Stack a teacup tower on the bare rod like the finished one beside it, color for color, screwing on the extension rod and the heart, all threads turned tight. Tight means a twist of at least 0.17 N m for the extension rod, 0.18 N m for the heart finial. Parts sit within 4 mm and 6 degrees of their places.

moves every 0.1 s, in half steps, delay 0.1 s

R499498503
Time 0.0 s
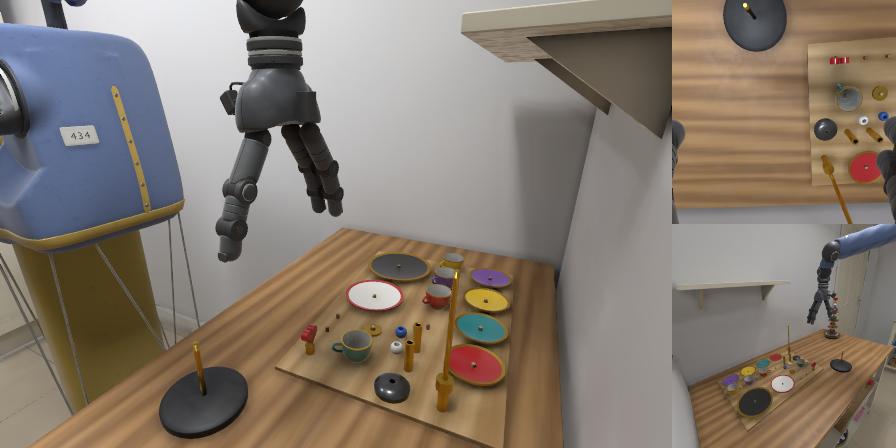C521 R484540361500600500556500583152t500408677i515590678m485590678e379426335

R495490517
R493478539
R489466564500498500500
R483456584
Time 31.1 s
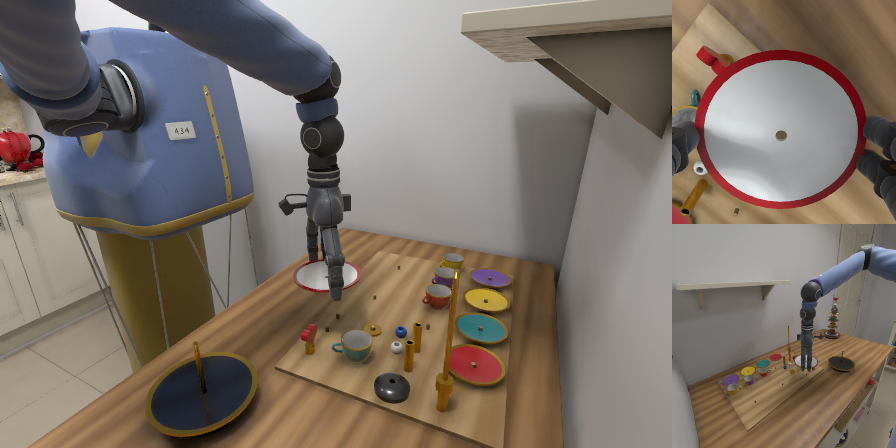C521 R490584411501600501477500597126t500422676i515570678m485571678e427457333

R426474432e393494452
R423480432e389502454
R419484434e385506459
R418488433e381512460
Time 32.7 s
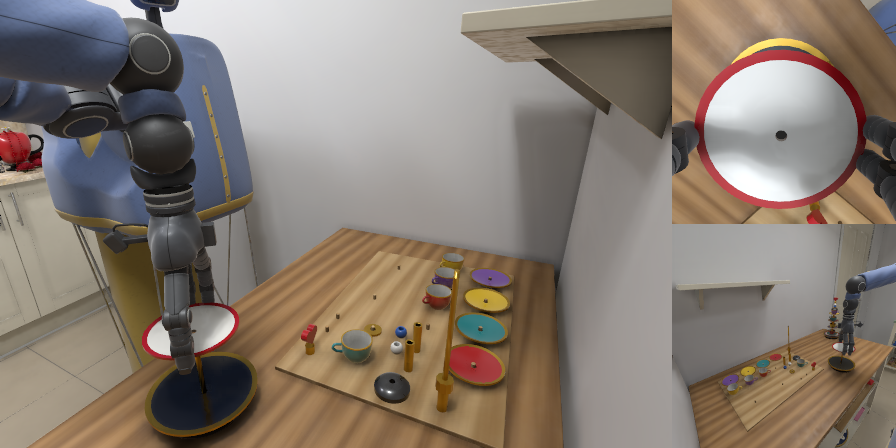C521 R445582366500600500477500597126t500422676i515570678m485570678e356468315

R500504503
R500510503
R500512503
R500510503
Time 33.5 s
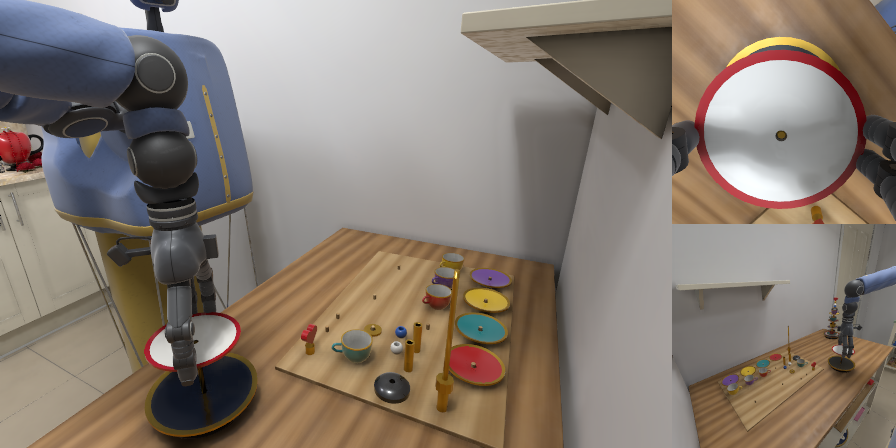C521 R445588366500600500477500597126t500422676i515570678m485570678e358471314

R499558502e508528493
R499568502e509532492
R500560503e506530492
R500544503
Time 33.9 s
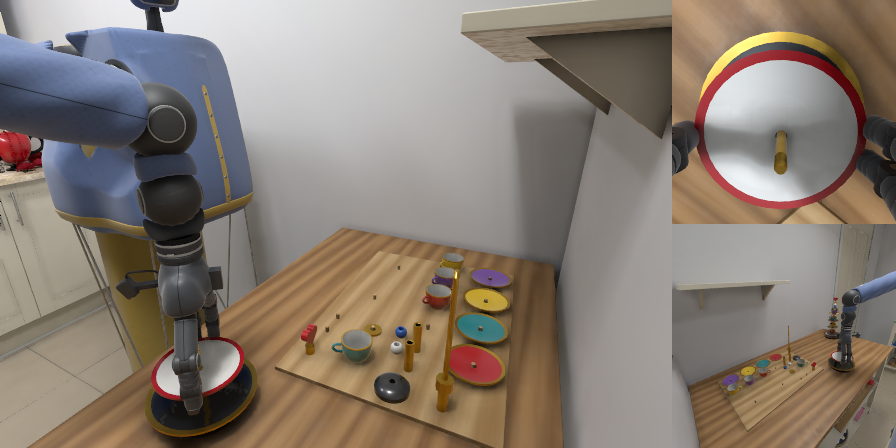C521 R445602366500600500477500597126t500422676i515570678m485570678e362476312

R498528503
R498516503
hold
R500498503t500510502i500492501m500492501
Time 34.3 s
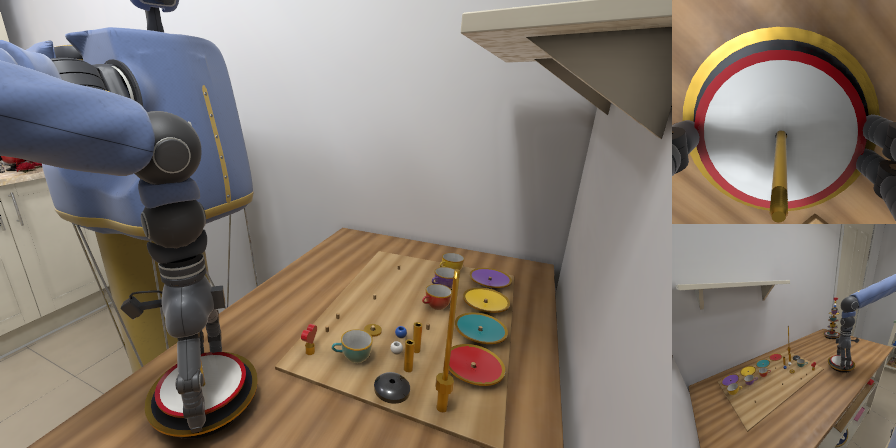C521 R445607366500600500477500597126t500422676i515570678m485570678e363479312

Rt500503501i500497501m500497501
Rt500499500i500501500m500501500
Rt500498500i500502500m500502500
Rt500497500i500503500m500503500
Rt500496500i500504500m500504500
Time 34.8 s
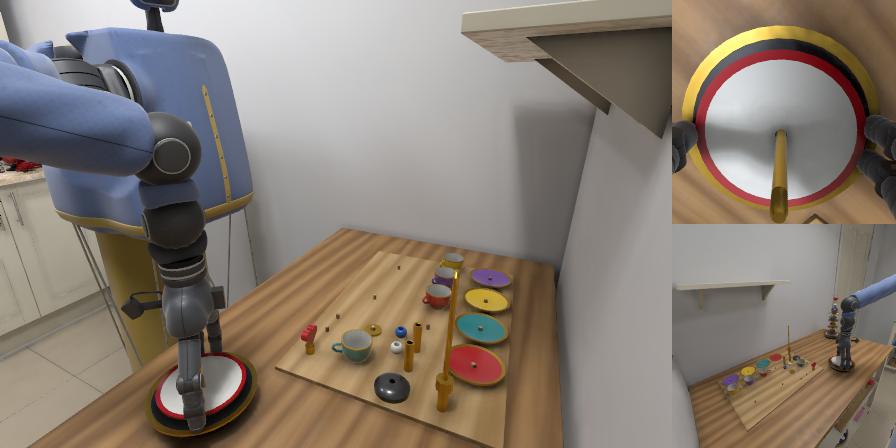C521 R445607366500600500477500597131t500419676i515572678m485573678e363479312

Ri500509500m500509500
Rt500499500i500507500m500507500
Rt500501500
Rt500502500
hold
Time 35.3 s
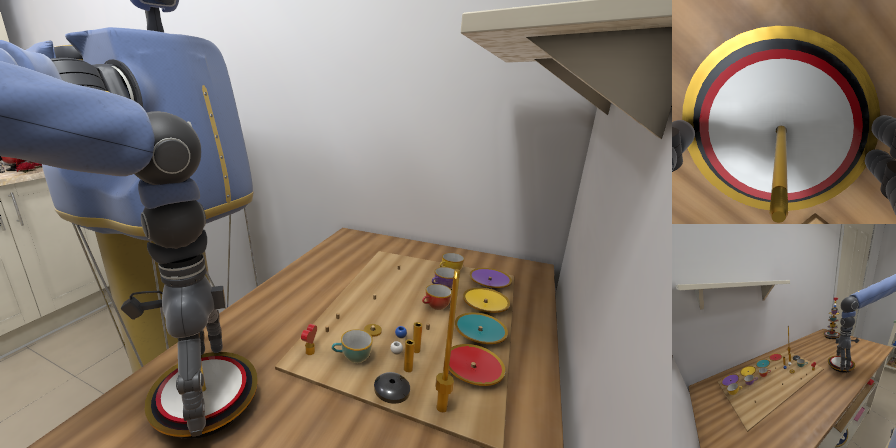C521 R445607366500600500477500597141t500418676i515581678m485581678e363479312

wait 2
R500476503
R503452505500498500500
R527440514500492500500
R556442523500484500500t500505500i500495500m500495500e555460510
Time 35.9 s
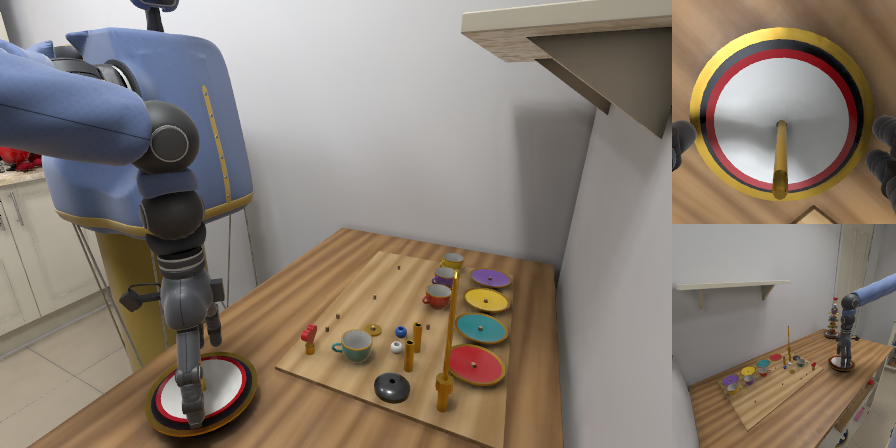C521 R446601367500600500476500597141t500418676i515581678m485581678e363475313

R581454530500480500500t500513500i500487500m500487500e581454513
R593466534500476500500i500487500
R594476535500474500500t500508500i500494500m500489500
R593482537500474500500t500505500i500495500
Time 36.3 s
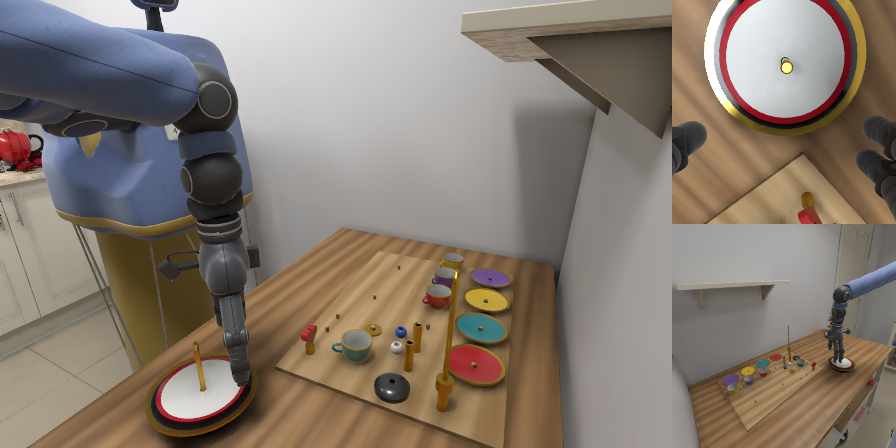C521 R464592373500600500460500592117t500429676i515569678m485569678e384466316

R593488537500472500500t500500501i500498500m500499500e600482525
R596490539500470500500t500497501i500494501m500496501e597484528
R596492539500468497500t500499500i500498500m500499500e592488531
R594496538500468497500t500502500i500498500m500498500e588494533
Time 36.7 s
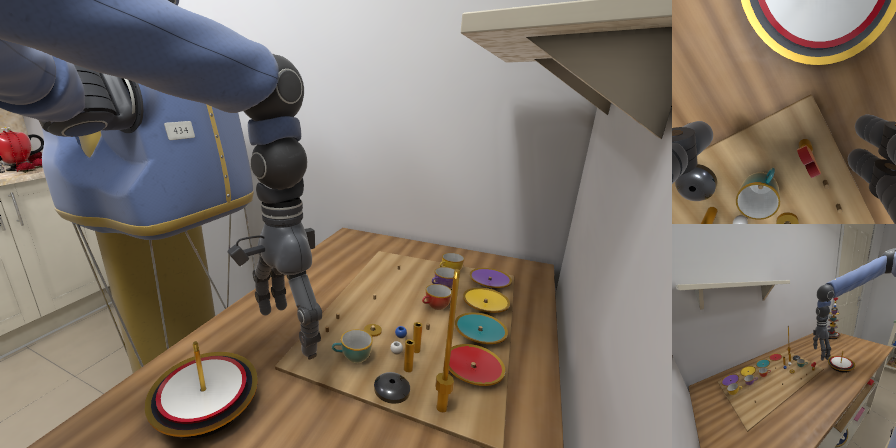C521 R485590380499600501441499581113t500429677i515565678m485564678e407462323

R596498537500468497500t500508500i500495500m500496500e587498535
R594502538501468498500t500502500i500499500m500499500e587502538
R594504538501468498500t500502500i500502500m500502500e585502541
R594506535500468497500i500503500
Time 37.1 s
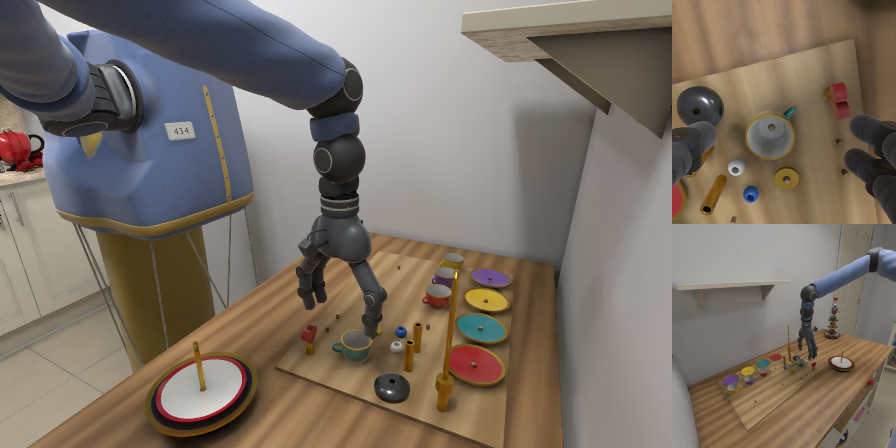C521 R506591388499600501423499564105t500434677i515562678m485562678e427461332

R594508535500468497500m500502500
R594508535498468499500
R594512535498470499500
R595514534500470497500e578510556
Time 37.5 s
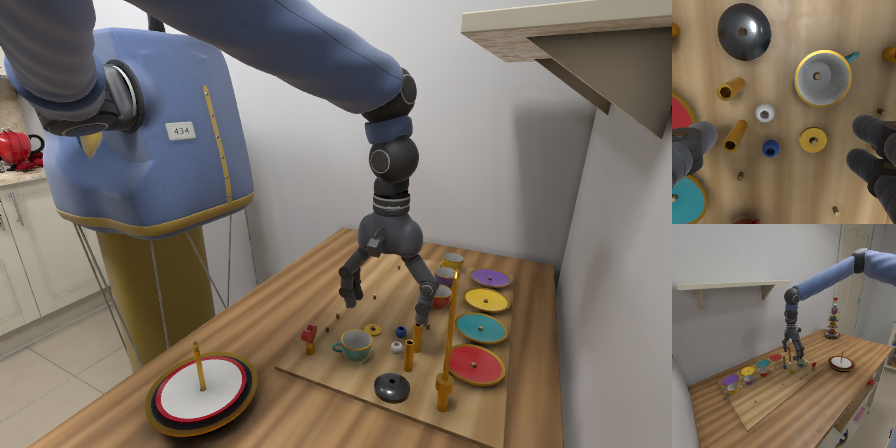C521 R527593396499600501410498544108t500434677i515564678m485564678e446462344

R595516531498470496500
R595516531498472496500
R595520528500474497500
R594524525500474497500
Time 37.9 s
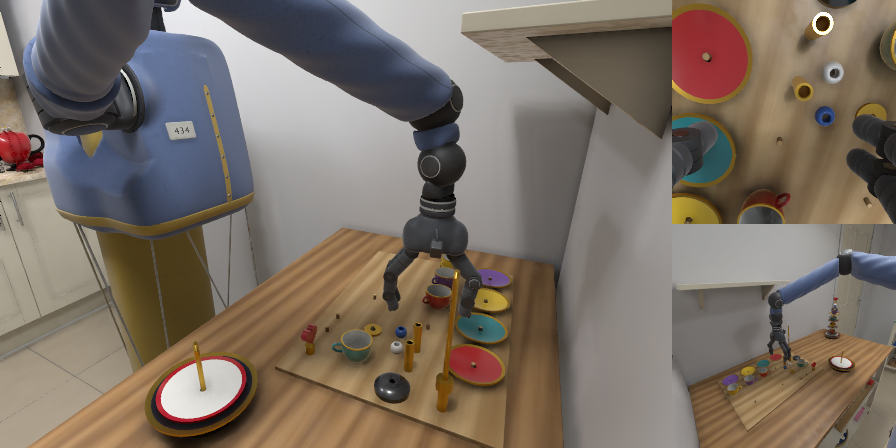C521 R548597402499600500403499523108t500434677i515564678m485564678e462465357

R591526520500476497500
R585524515498480499500e562528566
R567520512498486499500e550524557
R547514509500492497500e533520539
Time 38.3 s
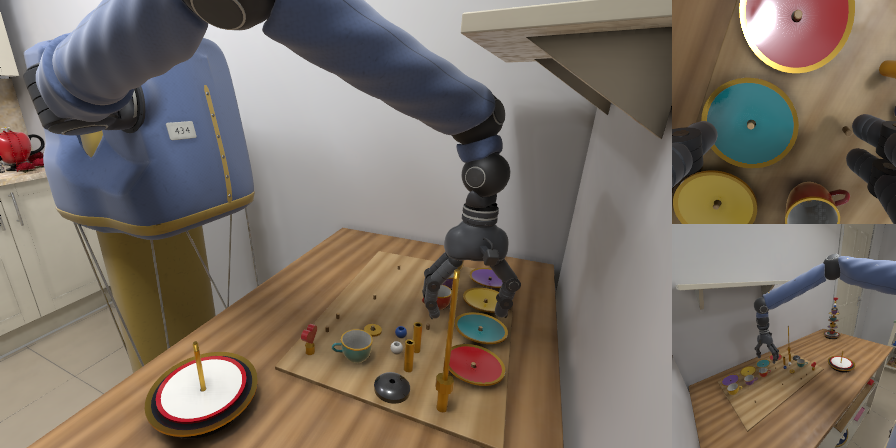C521 R567604406499600501400499506108t500434677i515564678m485564678e475470371

R522504502500496497500e515512517
R504498501e506510505
hold
hold
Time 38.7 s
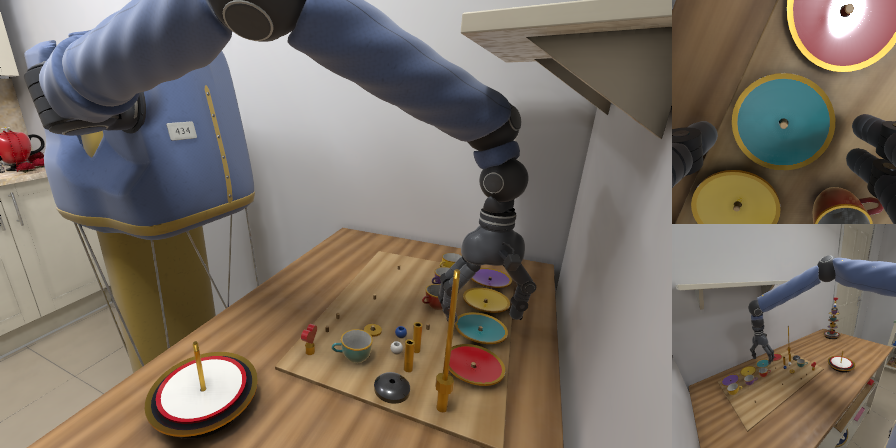C521 R571605406499600501400499503108t500434677i515564678m485564678e477471373

R500516503
R500532503
R499534502
R499524502
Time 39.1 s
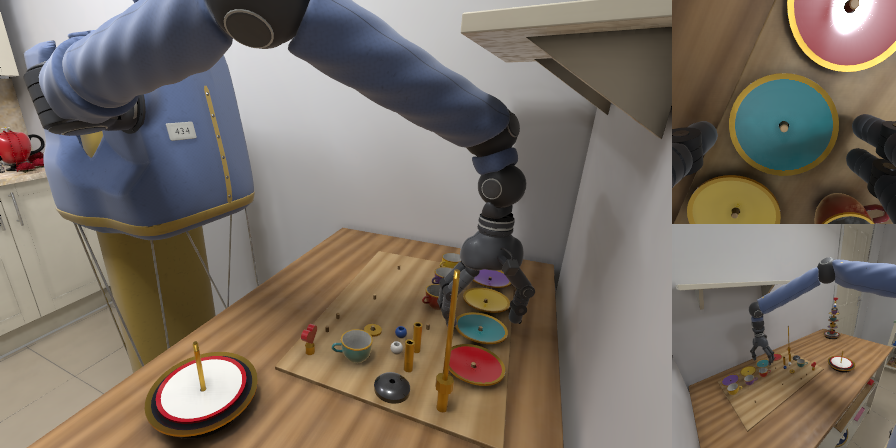C521 R571610407500600501400500503108t500434677i515564678m485564678e478475373

R499516502
R499510502
R499504502
hold
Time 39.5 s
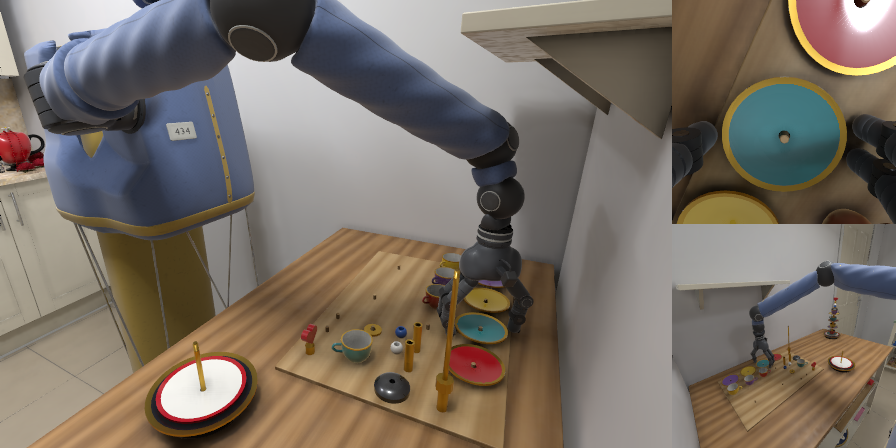C521 R571613406499600501400499503108t500434677i515564678m485564678e478477373

hold
hold
Rt500505500i500496500m500496500
Rt500513500i500488500m500488500
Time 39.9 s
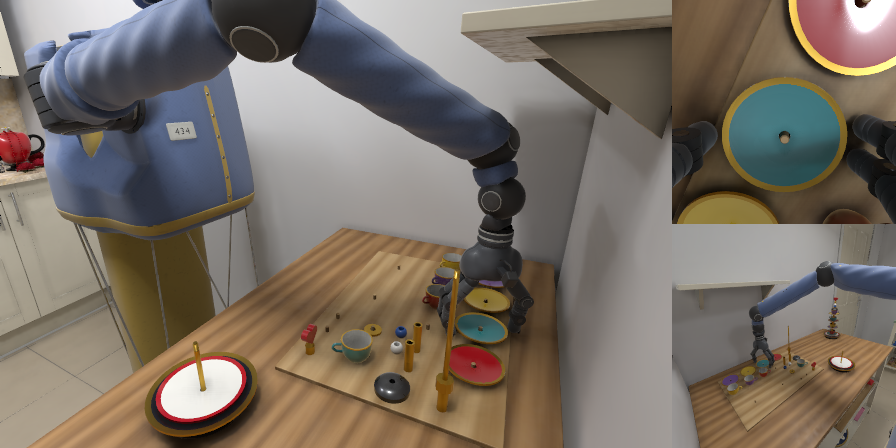C521 R572613406499600501400499504107t500435677i515564678m485564678e479477374

Ri500488500
Rt500503500i500488500m500488500
Rt500498500i500500501m500500501
Rt500503500i500499501m500499501
Rt500507500i500497501m500497501
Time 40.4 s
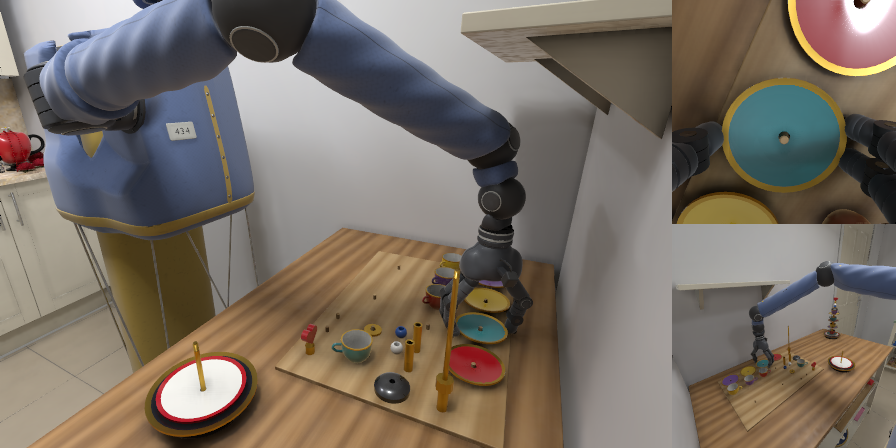C521 R572613406499600501400499503094t500441677i515557678m485557678e479477374

Rm500497500
Rt500510500i500491500m500492500
Rm500491499
hold
Rt500510500i500491500
R500492503500500497500t500510499
R500482503
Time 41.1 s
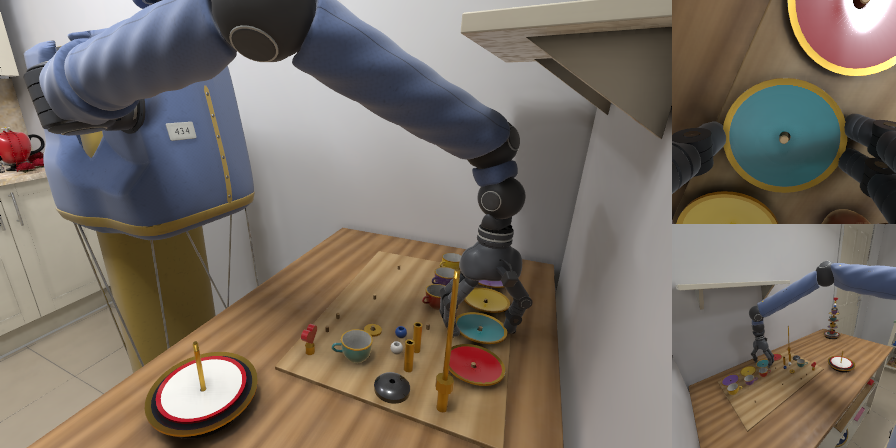C521 R571613406499600501400499503091t500442677i515556678m485556678e479477374

R499474502
R498470503
R496460502
R487452500500500497500
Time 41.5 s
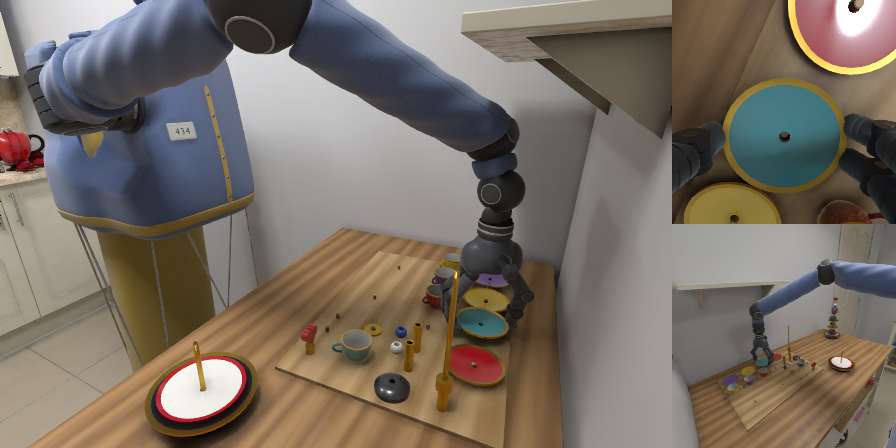C521 R571608406500600500400500503091t500442677i515555678m485556678e477473373

R459448491496500492500
R431448481493500489500e439450442
R414446476496500492500e431450439
R413448475e432458441
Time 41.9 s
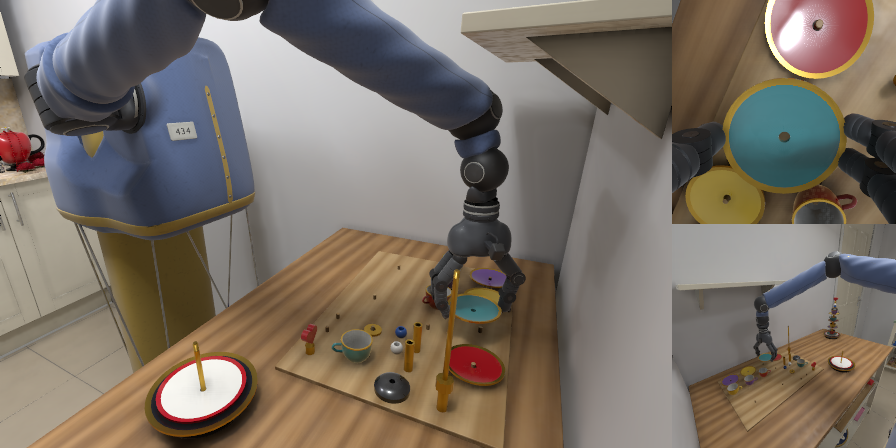C521 R561597403506600497400507503091t500442677i515555678m485556678e464462361

R411452474e433468445
R411456474502500504500e433468450
R411456471502500507500
R411456471502500507500
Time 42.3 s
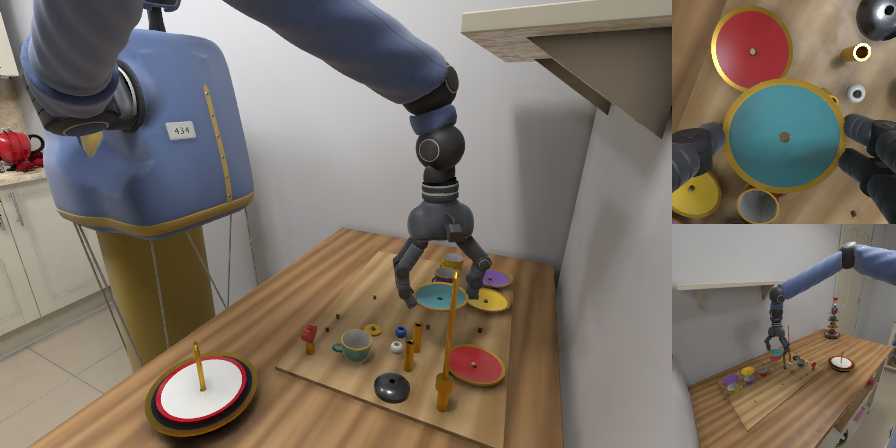C521 R542587397507600498400507503091t500442677i515555678m485556678e448453349

R410460473502500507500
R408462471504500508500
R407466470504500508500e426480462
R407468470502500507500e423480465
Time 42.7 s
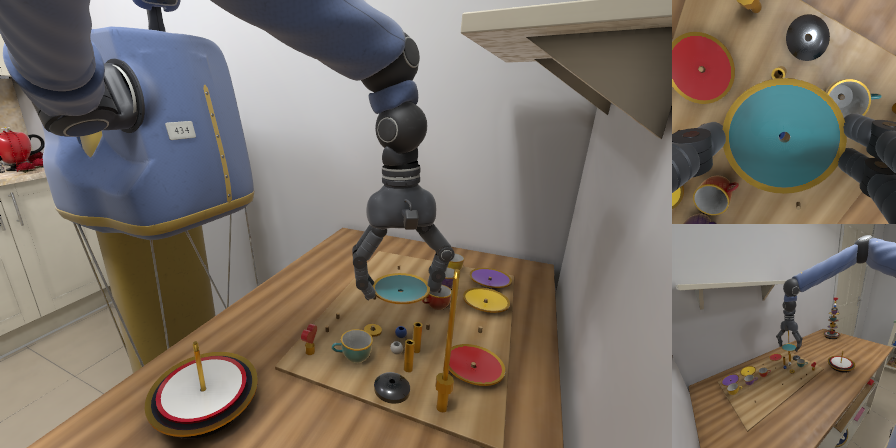C521 R522579390503600500400503503091t500442677i515555678m485556678e430448340

R404474471501500506500e420488463
R402480469e416494462
R402486469e413498462
R402492469e410504463
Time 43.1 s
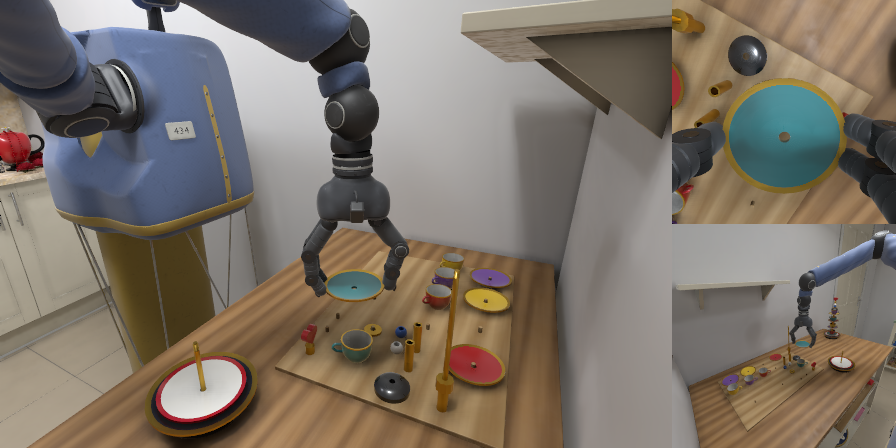C521 R501574383501600500400501503091t500442677i515555678m485556678e411445331

R402498469e409510464
R401506471e407518466
R403510472e408520469
R403516475
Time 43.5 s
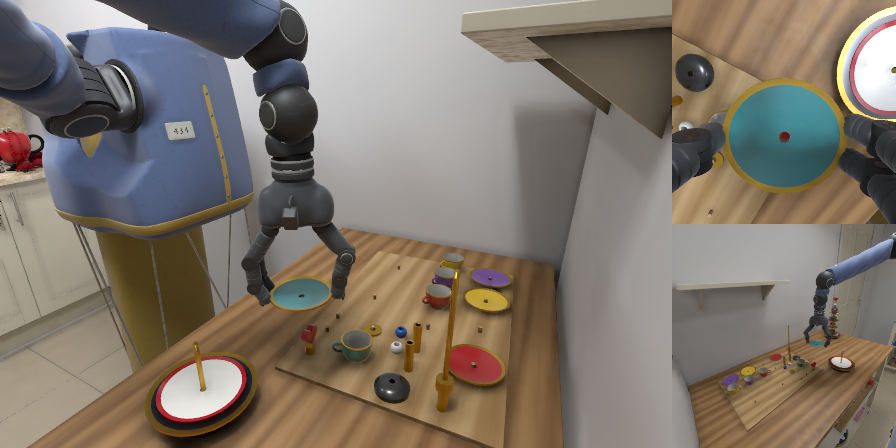C521 R480575376501600500400501503091t500442677i515555678m485556678e390447324

R403520475
R404520473
R406518475e402536479
R413514478e407532486
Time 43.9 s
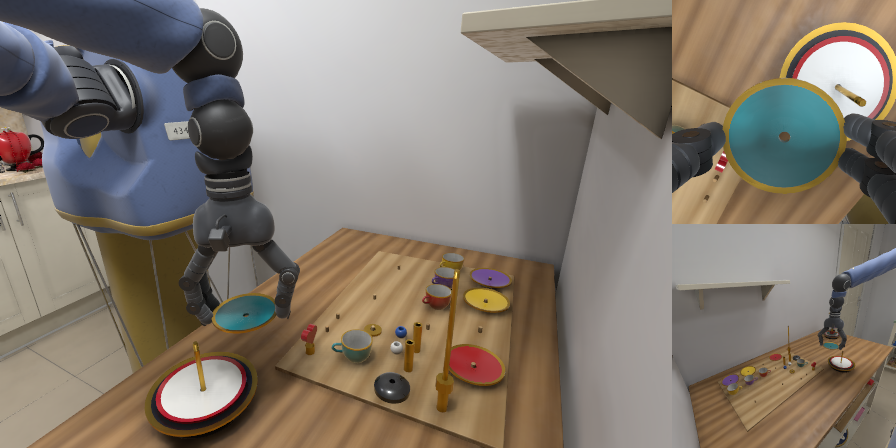C521 R459580370501600500400501503091t500442677i515555678m485556678e368455318

R431506484
R453500489
R475498496
hold
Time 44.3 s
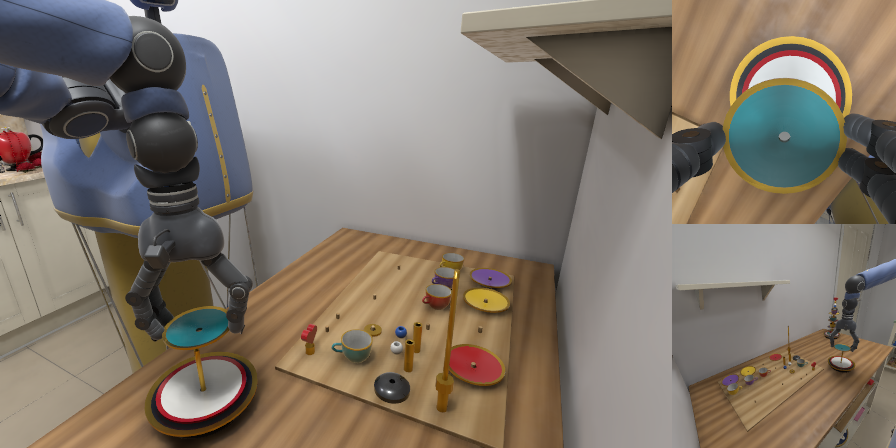C521 R446582366501600501400501503091t500442677i515555678m485556678e356459317

hold
hold
hold
hold
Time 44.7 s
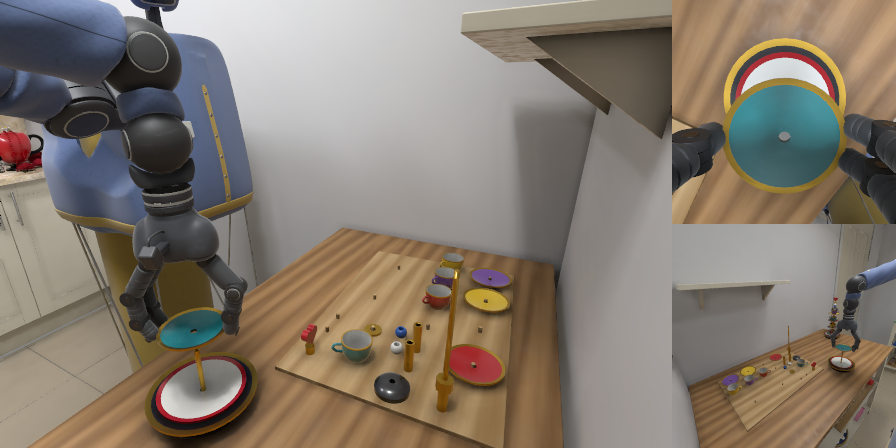C521 R445582366500600500400500503091t500442677i515555678m485556678e356459317

hold
R500496503
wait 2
R499504502
R499512502
R499514502
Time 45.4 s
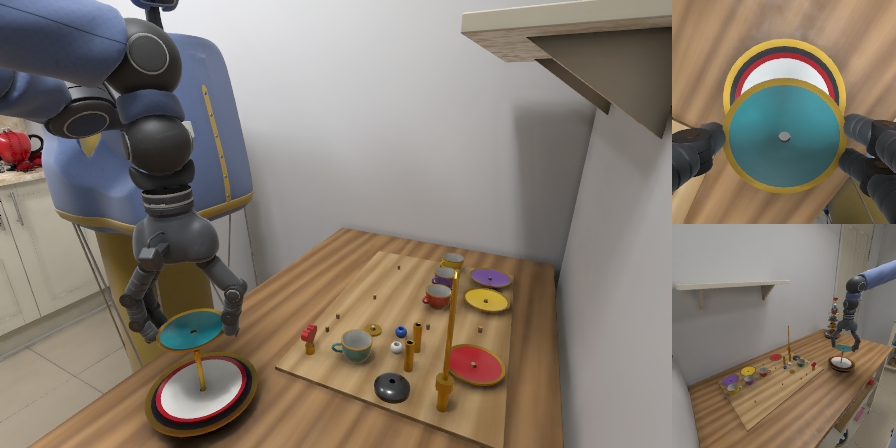C521 R445583365500600500400500503091t500442677i515555678m485556678e356460317

R500510503
R500510503
R499512504
R499522504e501528493
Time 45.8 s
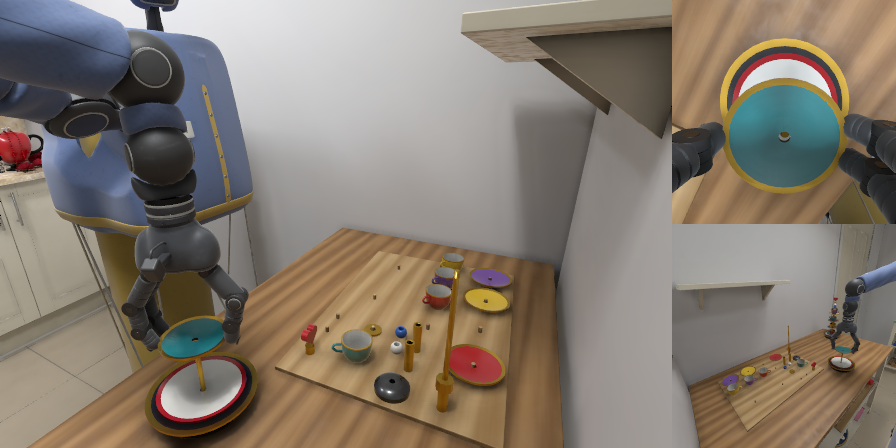C521 R445586365500600500400500503091t500442677i515555678m485556678e358461316

R500534503e501544488
R499554502e505552487
R499566502e510550487
R500560503500500500500e505552487
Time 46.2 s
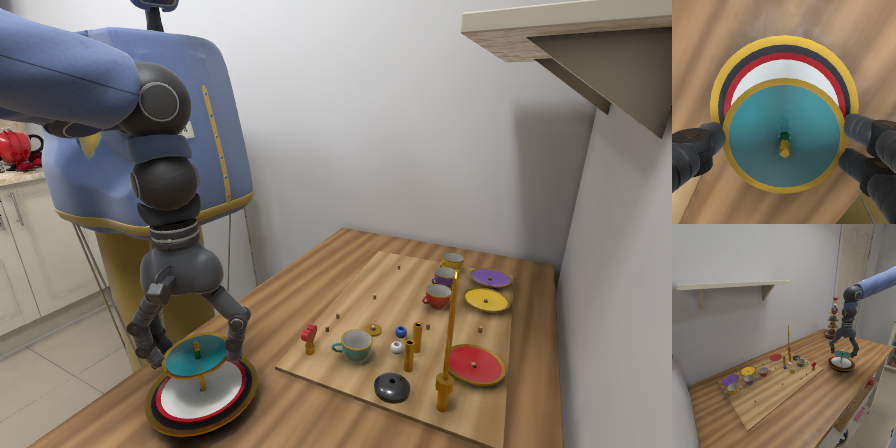C521 R445598365500600500400500503091t500442677i515555678m485556678e361470314

R499544504e497554488
R498528503e492540491
R498518503
hold
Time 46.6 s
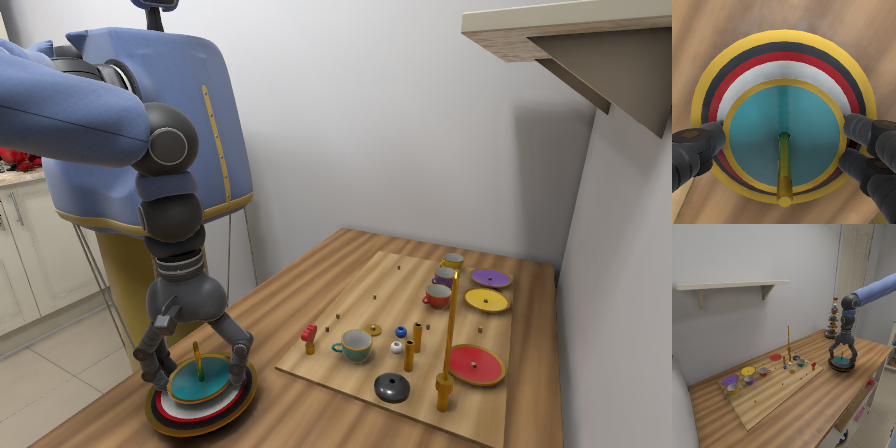C521 R445605365500600501400500503091t500442677i515555678m485556678e362478312

R500500503t500508500i500494499m500494500
Rt500503500i500498500m500498500
Rt500499500i500501500m500501500
Rt500498500i500502500m500502500
